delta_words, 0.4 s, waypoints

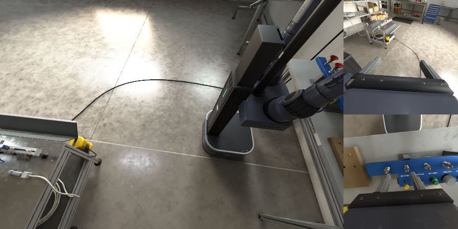R 983 592 455, 1 100 3, 14 -3 99, 56. L 488 439 1087, -89 41 -20, -22 0 98, 110. Base. Camera 735, 0 87 50, 100 0 0

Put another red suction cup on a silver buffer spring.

R left 13 down 8 near 102 tipaway 0 L right 0
